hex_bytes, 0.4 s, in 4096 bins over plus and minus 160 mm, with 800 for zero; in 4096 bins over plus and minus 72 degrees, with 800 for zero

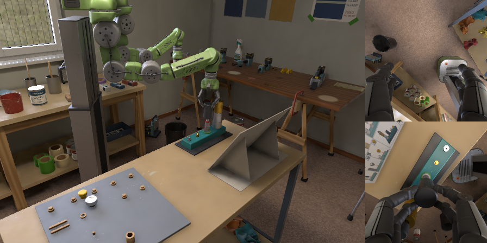R 152 537 1312, 0 100 1, -99 0 17, 29, tips 18 -23 146, 18 22 146, -18 22 146, -18 -22 145. L -28 519 1904, 0 100 0, 4 0 -100, 126, tips 18 74 147, 18 -74 147, -18 -74 147, -18 74 147. Base. Camera 751, 1 44 90, 100 -2 0

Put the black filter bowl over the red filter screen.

82F7FD8E57FE80D7FFE378008008008008008008008008008008008007FE8057FD800800800000800800800800800800800800800800800800800800800
